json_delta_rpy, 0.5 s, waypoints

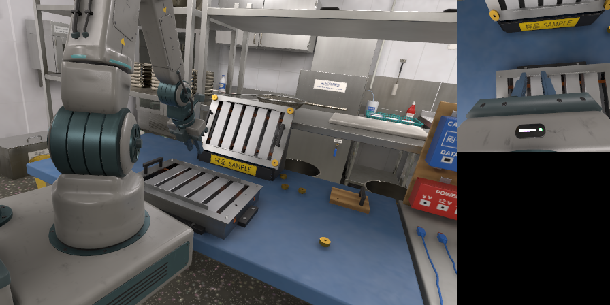R 456 142 946, 54 10 -84, 17 -98 0, 29. Base. Camera -151 -400 1221, 79 53 -32, 58 -80 11

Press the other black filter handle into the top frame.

{"arm": {"position": {"x": 101.3, "y": -166.9, "z": -5.1}, "rotation": {"roll": -0.9, "pitch": 3.0, "yaw": 0.6}}, "base": {"forward": -0.1, "left": 0.0, "turn_left": 0.0}}
